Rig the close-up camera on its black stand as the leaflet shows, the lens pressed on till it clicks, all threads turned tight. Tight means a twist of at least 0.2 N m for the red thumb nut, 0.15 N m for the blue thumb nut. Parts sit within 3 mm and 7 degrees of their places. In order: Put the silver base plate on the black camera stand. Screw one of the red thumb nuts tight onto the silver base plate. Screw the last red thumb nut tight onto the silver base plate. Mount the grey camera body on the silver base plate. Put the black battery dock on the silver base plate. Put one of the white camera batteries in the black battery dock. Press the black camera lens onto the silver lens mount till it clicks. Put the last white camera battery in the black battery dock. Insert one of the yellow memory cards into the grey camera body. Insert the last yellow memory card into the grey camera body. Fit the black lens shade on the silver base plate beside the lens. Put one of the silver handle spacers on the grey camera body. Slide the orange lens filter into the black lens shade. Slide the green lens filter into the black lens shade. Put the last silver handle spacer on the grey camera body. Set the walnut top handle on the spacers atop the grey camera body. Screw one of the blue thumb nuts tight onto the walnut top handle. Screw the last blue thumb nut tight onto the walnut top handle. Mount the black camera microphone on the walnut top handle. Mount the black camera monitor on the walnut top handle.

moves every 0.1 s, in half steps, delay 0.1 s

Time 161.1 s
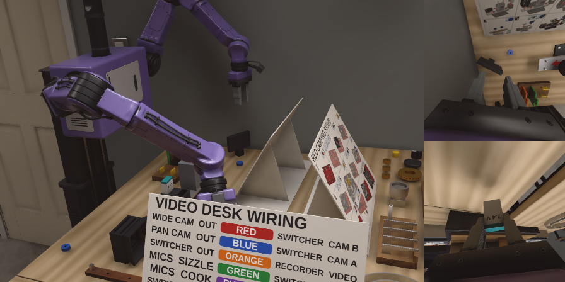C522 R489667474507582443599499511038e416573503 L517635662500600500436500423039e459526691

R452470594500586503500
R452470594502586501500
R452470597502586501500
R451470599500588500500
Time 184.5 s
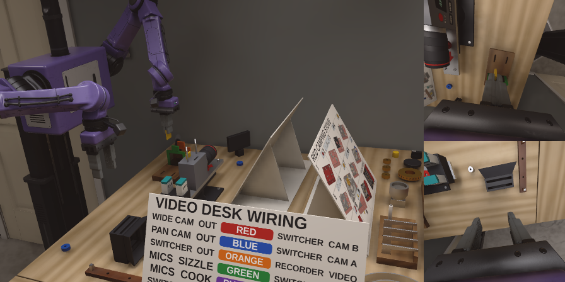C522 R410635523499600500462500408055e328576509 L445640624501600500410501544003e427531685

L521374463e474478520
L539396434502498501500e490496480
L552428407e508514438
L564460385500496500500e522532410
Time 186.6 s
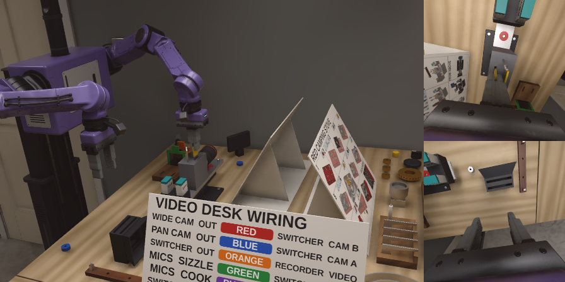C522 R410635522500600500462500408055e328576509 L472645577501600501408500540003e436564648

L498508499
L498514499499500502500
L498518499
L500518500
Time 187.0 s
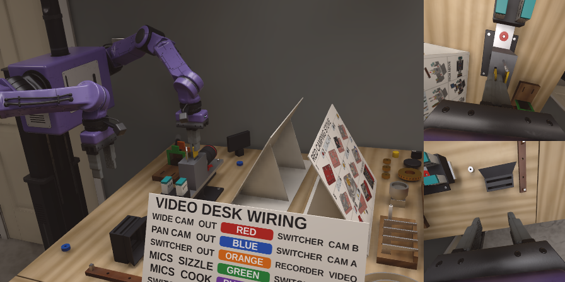C522 R410635522500600500462499408055e328576509 L472646576500600501408500540003e436565648

L500516500
L500514500
hold
hold
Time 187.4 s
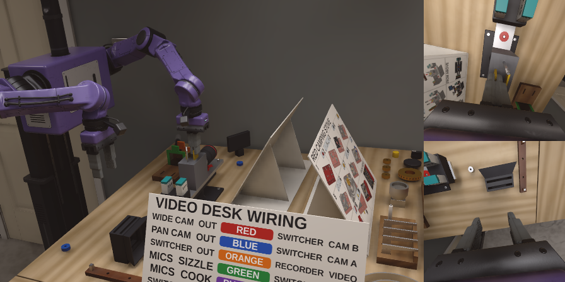C522 R410635523500600500462499408055e328576509 L472649576500600500408500540003e437566648

L500500500498500499500
L500500500
hold
hold
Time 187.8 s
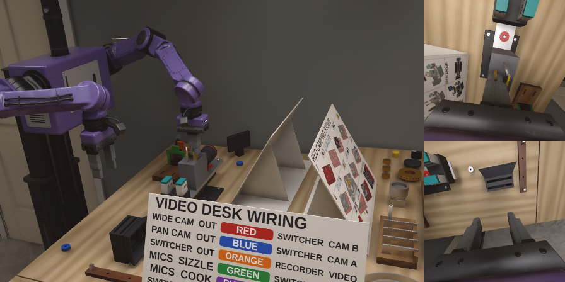C522 R410635523500600500462499408055e328576509 L472649576500600500408500540003e437566648

L500508500
L500516500
L500522500
L500520500
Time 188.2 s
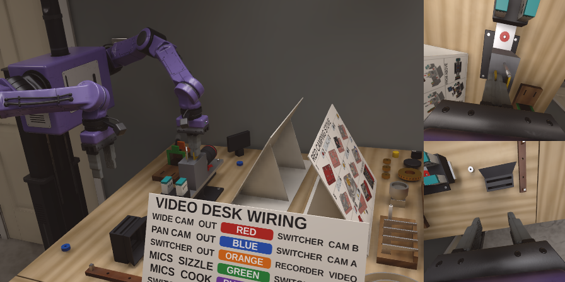C522 R410635523500600500462499408055e328576509 L472651576500600500408501540003e437567648

L500514500
hold
hold
L500504500500500500510
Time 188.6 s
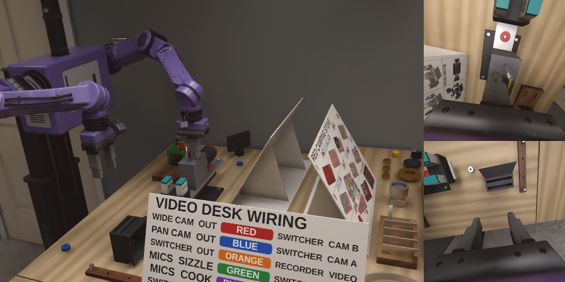C522 R410635523500600500462499408055e328576509 L472653576501600499408501540003e437568648

hold
L501498498
L500484500
L500466500
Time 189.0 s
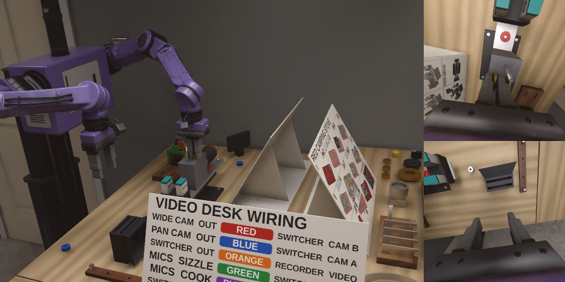C522 R410635522499600500462499408055e328576509 L472653576501600500408501540013e437568647

L499438502
L499416502
L500404500
L500406500e482458504
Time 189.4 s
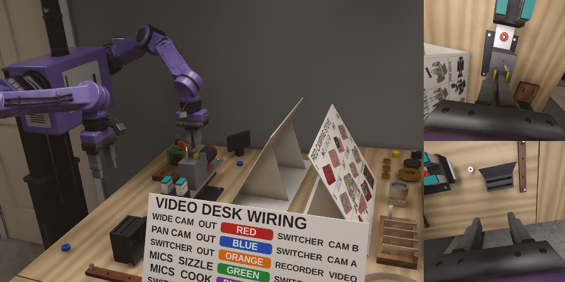C522 R410635522499600500462499408055e328576509 L472643576501600499408501540013e437564649

L500416500
L500432500
L497458500
L499480502
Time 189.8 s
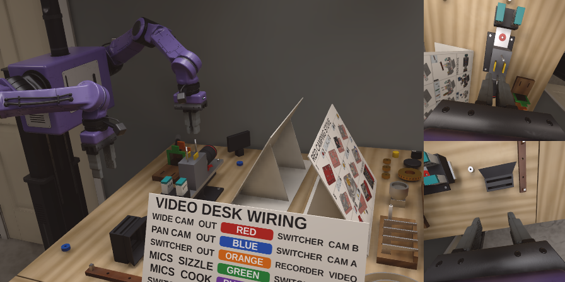C522 R410635522500600500462499408055e328576509 L472629576501600499408501540013e434557650

L500494500
hold
hold
hold
L502500504
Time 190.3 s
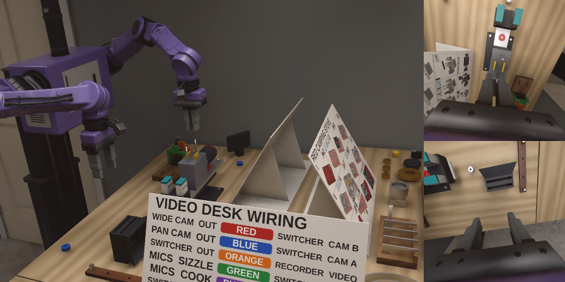C522 R410635522499600500462499408055e328576509 L472628576501600500408501540013e434557650

L512498517501502498500
L532496543505504494500e502480520
L557492577509504489500e503464535
L578490619512504484500e502446552
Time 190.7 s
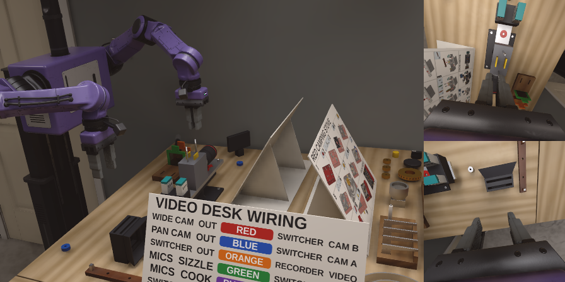C522 R410635522500600500462500408055e328576509 L476627582503600502409502541013e434554652

L594486659515504484500e499434573
L596484699517504485500e494424589
L587484733516502489500e486418606
L565488756513500493500e476418618
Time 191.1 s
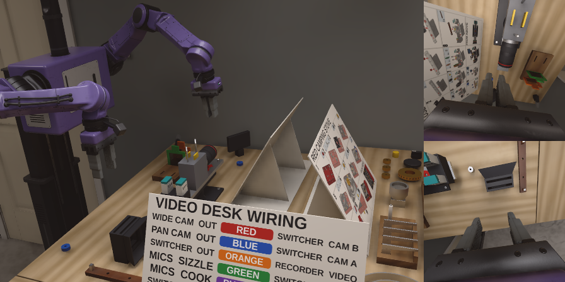C522 R410635522500600500462500408055e328576509 L492625611512599509410507544013e434543666

L533496767508496499500e466422628
L497508758504494505500e456432631
L461522736496494512500e452446627
L432534701491496515500e449460620
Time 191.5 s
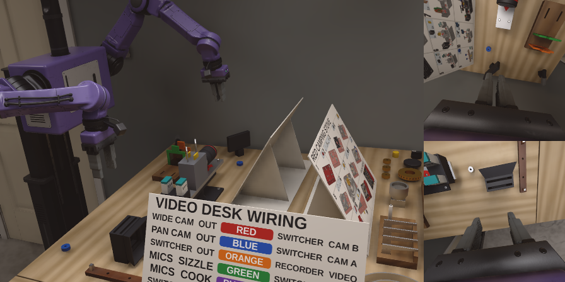C522 R410635523500600500462500408055e328576509 L495626653511599512409505542013e428531688

L414542659486496517500e451472609
L412542616485498516500e456482592
L420538580485498513500e466490573
L438530548490500510500
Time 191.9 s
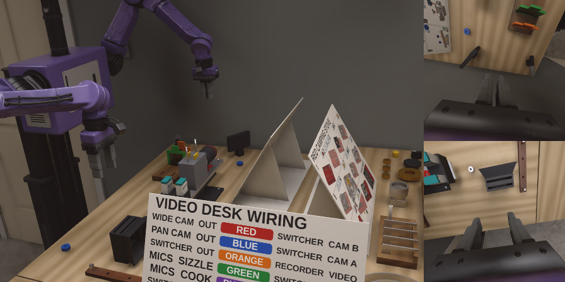C522 R410635523500600500462500408055e328576509 L481633676503600503408501540013e420527705

L460518525494500505500
L483510509498500503500
L495502504
L500500500
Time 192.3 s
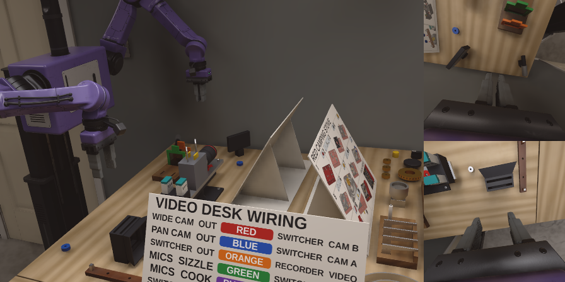C522 R410635523500600500462500408055e328576509 L477635679500600500408500540013e419527709

hold
hold
R502486497500510500540
R508478493500522500500
R517490485500546500500
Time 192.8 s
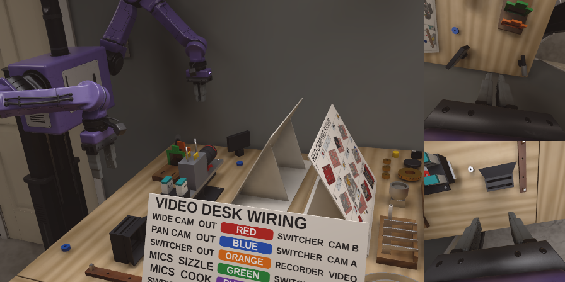C522 R410634522499600500460499408088e328575509 L477635679500600500408500540013e419527709

R522516479500568500500
R526540472500584500500
R529552469498590499500
R529554469498592499500
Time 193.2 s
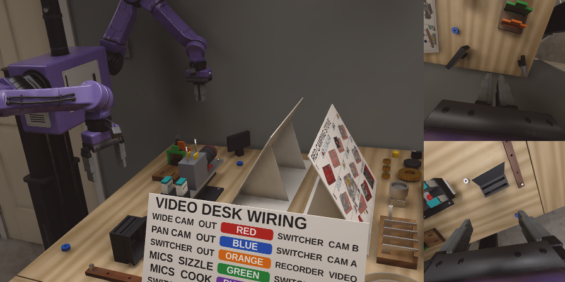C522 R414637519499600500428499430094e332575508 L477635680500600500408500540013e419527709

R531554471498594499500
R529554472498594499500
R529554472498592499500
R529552472498590499500
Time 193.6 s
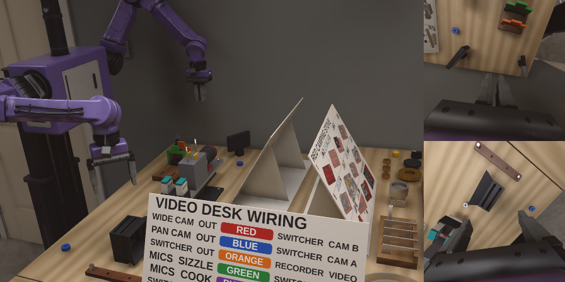C522 R419646514499600500403499477094e338576508 L477635679500600500408500540013e419527709

R528552471500588497500
R525554474500580497500
R522556479498566499500
R513554487500542500500
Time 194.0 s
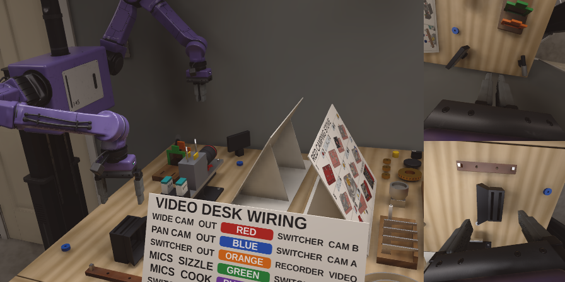C522 R423654510499600500402499521094e342577508 L477635679500600500408500540013e419527709

R506548495500522500500
R501532498
hold
hold
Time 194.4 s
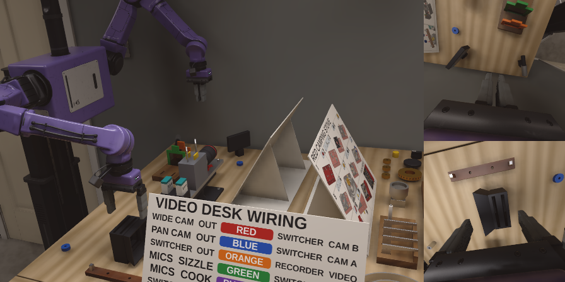C522 R425662508499600500408499539094e346580508 L477635679500600500408500540013e419527709

hold
R500500500
hold
R500510500
R500526503
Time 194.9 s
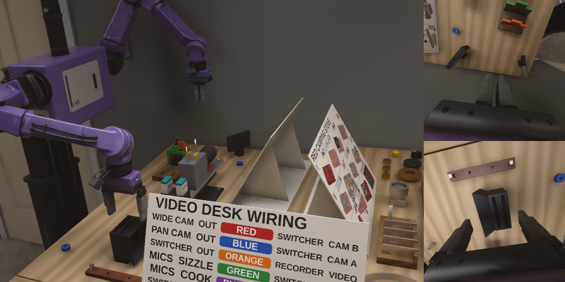C522 R425663508499600500408500539094e346580508 L477635679500600500408500540013e419527709

R499542504500498500500
R499552504
R500548503
R502538501
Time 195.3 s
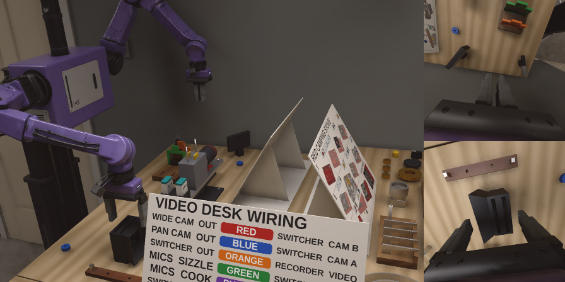C522 R425670508499600500408499538094e348582508 L477635679500600500408500540013e419527709

R500524500
hold
hold
hold
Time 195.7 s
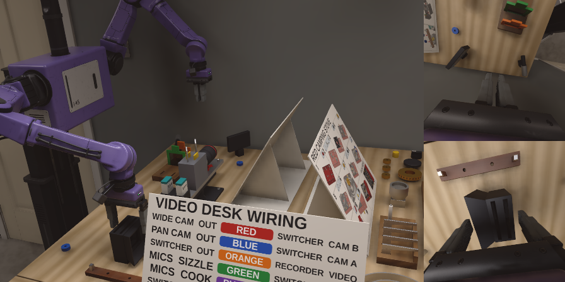C522 R425673508499600500408500538094e349583508 L477635679500600500408500540013e419527709

R500500500501500498460
R500500500501500498460
R500500500500500500460
R500500500500500500490
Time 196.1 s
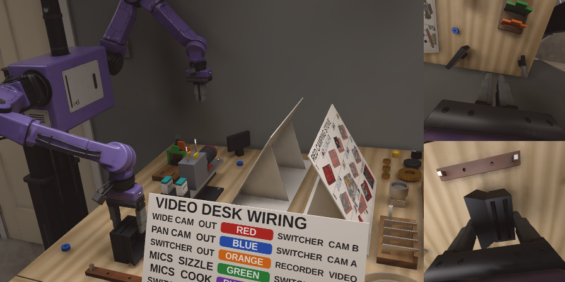C522 R425673508500600500408500538074e349583508 L477635679500600500408500540013e419527709

R500498500500500500490
R500486500500500500490
R500474500
R500462500
R500460500
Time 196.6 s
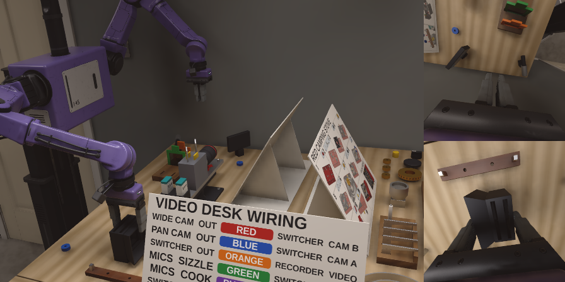C522 R425671508500600500408500538074e348582508 L477635679500600500408500540013e419527709

R499470502
hold
hold
hold
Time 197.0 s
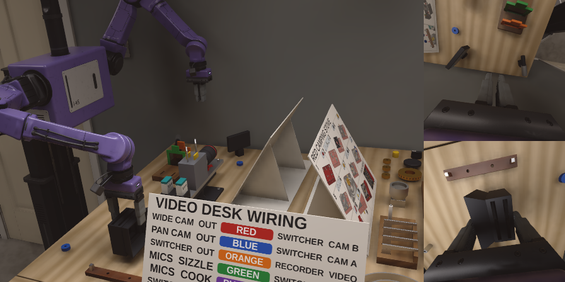C522 R425667508500600500408500538074e347581508 L477635679500600500408500540013e419527709

B501500500
B508500500
R502498501 B522500500
B538500500
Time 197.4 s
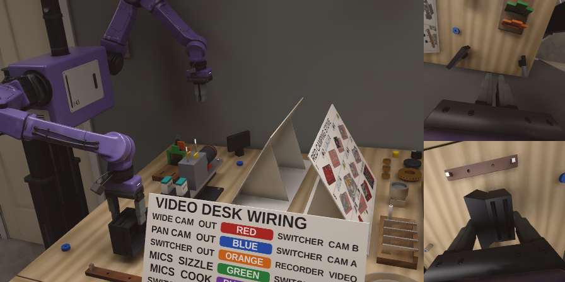C522 R427666508500600500408500538074e350581507 L478634679501600500408501540013e422527708

B551500500
B559500500
B563500500
B561500500
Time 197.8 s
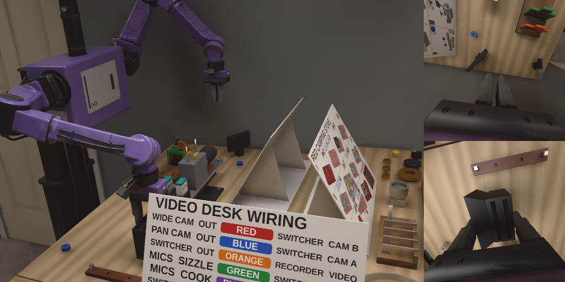C522 R446667499500600500408500538074e365581500 L498635670500600500408500540013e436527701

B554500500
B542500500
B528500500
hold
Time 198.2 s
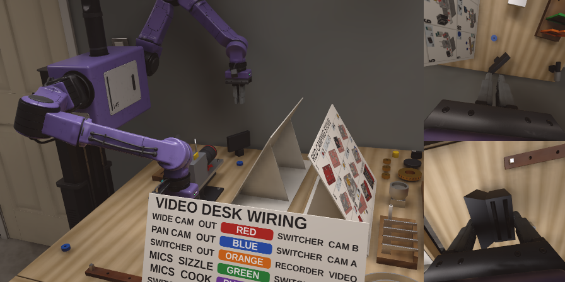C522 R465667491499600500408499538074e385581492 L517635662500600500408500540013e457527693

hold
hold
hold
hold
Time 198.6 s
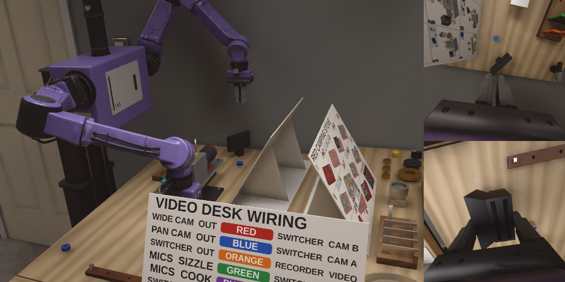C522 R465666491500600500408500538074e387581491 L517634662500600500408500540013e459527692

hold
hold
hold
hold
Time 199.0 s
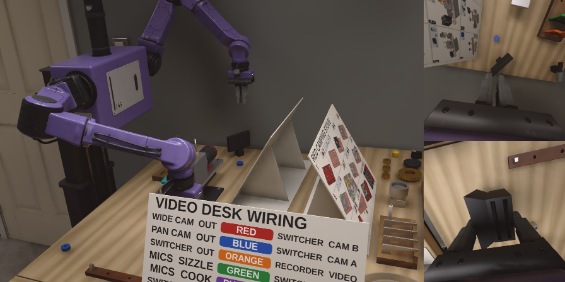C522 R466667491500600500408500538074e387581491 L517635662500600500408500540013e459527692

hold
hold
R501496498
R500476500
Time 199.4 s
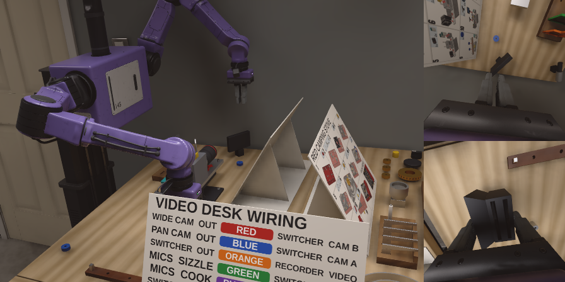C522 R465667491500600500408500538074e387581491 L517635662500600500408500540013e459527692

R499450502
R499414502
R499388502
R502368501
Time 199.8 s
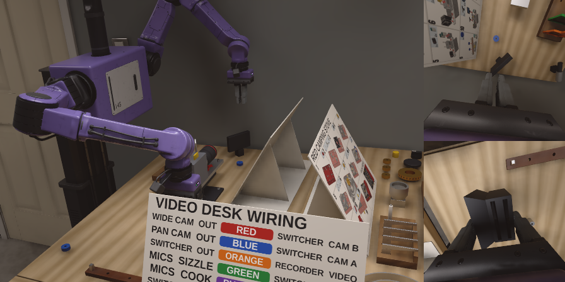C522 R465655491500600500408500538074e385578491 L517635662500600500408500540013e459527692

R502362501
R502360501
R502360504
R502364517500494500500
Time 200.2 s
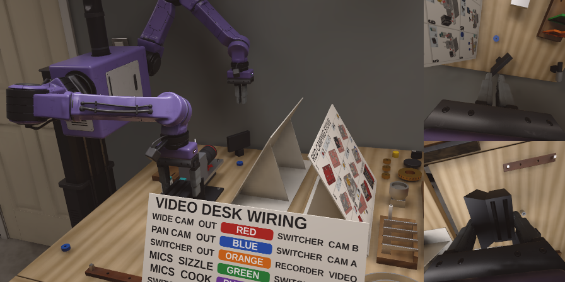C522 R466633491500600500408500538074e382571492 L517635662500600500408500540013e459527692

R507370536500488500500
R510394569499476502500
R515420598499468502500
R519454622499460502500
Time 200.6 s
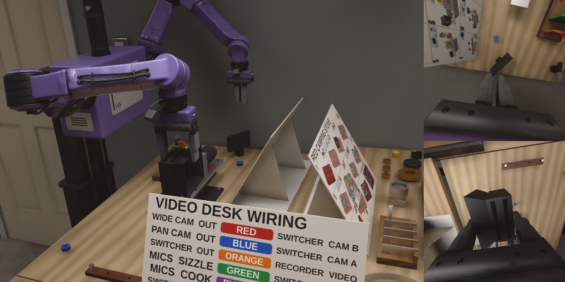C522 R467615498500600500405500531074e383565494 L517635662500600500408500540013e459527692

R522476631500456500500
R521492636502452501500
R520498637502452501500
R522500638502452501500
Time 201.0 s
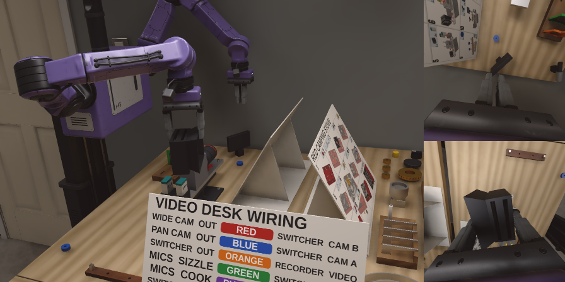C522 R470611519499600499400499506074e389559497 L517635662500600500408500540013e459527692

R520500640503454500500
R522500638501452498500
R520502640501452498500
R522500638501452498500
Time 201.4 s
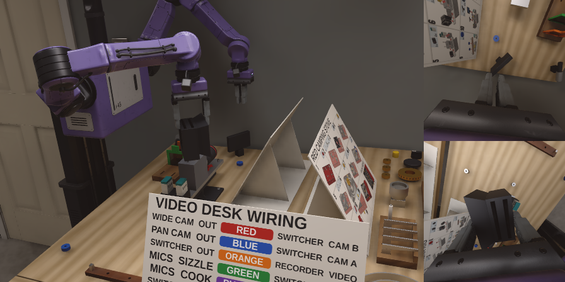C522 R475611545499600499403499475074e402554503 L517635662500600500408500540013e459527692

R522500638503454500500
R522500638502454501500
R523500640502452501500
R523500640501452498500
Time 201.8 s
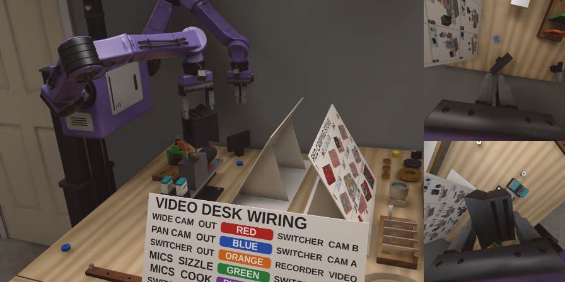C522 R478612565499600499411499454074e412552510 L517635662500600500408500540013e459527692

R523500640501452498500
R522500638501454498500
R522500638501454498500
R522502638503454500500
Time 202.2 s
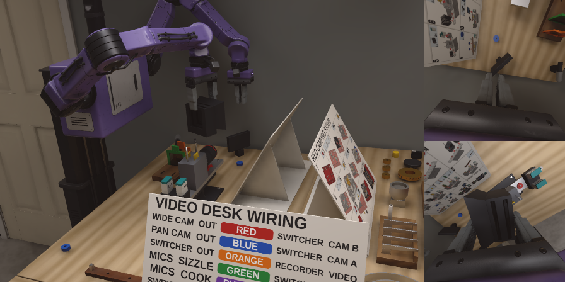C522 R482612588499600499427498431074e425550524 L517635662500600500408500540013e459527692

R522504638501452498500
R522520634501454498500
R521540626501456498500
R517574599503466500500
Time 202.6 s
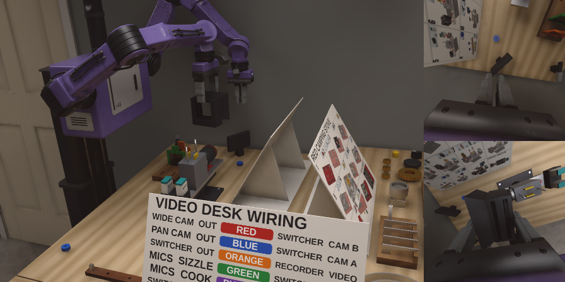C522 R486614613499600499451498413074e438552545 L517635662500600500408500540013e459527692

R512600573503476500500
R508622539501486498500
R505630516
R500624503
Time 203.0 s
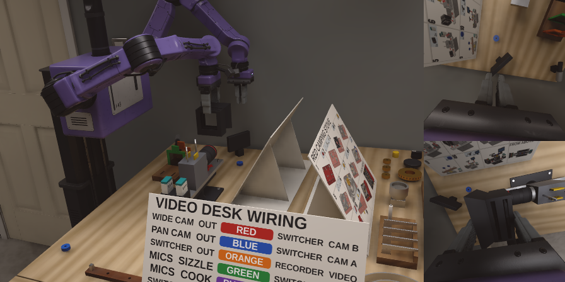C522 R488632622500600499461499408074e444562553 L517635662500600500408500540013e459527692

R498612499
R498590499
R500568500
R500540500
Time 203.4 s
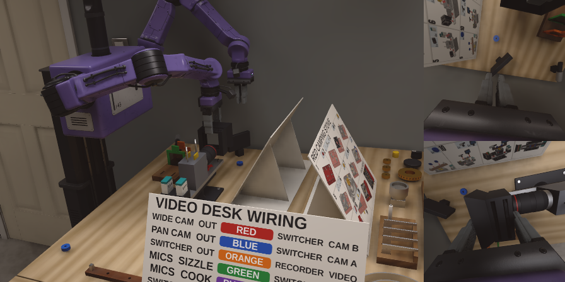C522 R488648622500600499461499408074e446569553 L517635662500600500408500540013e459527692

hold
hold
hold
R500504500
R499510502502498501500
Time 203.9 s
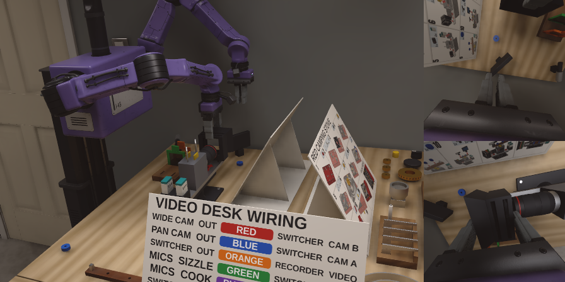C522 R488652622500600499461499408074e447572553 L517635662500600500408500540013e459527692

R499514502
R499516502
R500516500
R500514500
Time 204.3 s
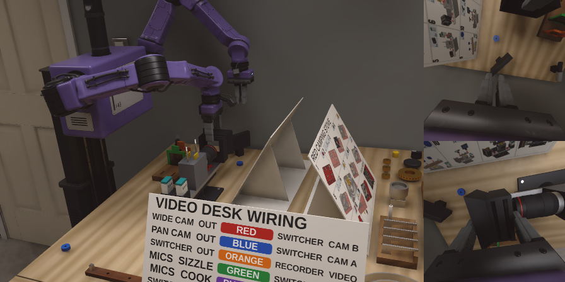C522 R488654623499600500462500408074e448574553 L517635662500600500408500540013e459527692

R500510500
hold
hold
R498502499500500500510
